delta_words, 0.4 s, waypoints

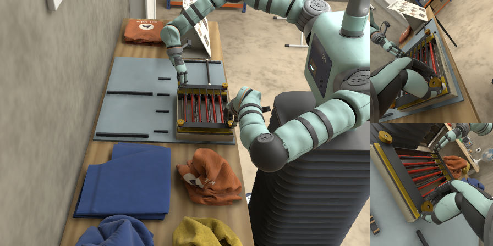R 22 844 1220, 0 100 1, 33 1 -94, 19, tips 12 22 104, 20 53 105, 5 53 105. L 206 845 981, 1 100 0, 33 0 -94, 18, tips 12 -25 104, 20 -55 105, 5 -55 104. Base. Camera 927, 3 66 75, 100 -5 0

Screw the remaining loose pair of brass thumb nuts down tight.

R right 0 cw 8 close 16t502511498i499492498m499493497 L right 0 cw 8 close 15t501489497i499507499m501504499 B500500500
